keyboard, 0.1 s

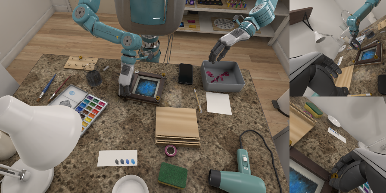R -77 622 500, 0 100 0, -36 0 -93, 10, tips 15 34 124, 24 59 125, 6 59 125. L 300 486 566, -29 94 -18, 78 34 52, 36, tips 14 -21 124, 21 -72 126, 4 -72 125. Base. Camera 672, 0 80 60, 100 0 0

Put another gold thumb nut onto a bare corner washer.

R> z3 thumb 0 -1 0 index 0 1 0 middle 0 1 0
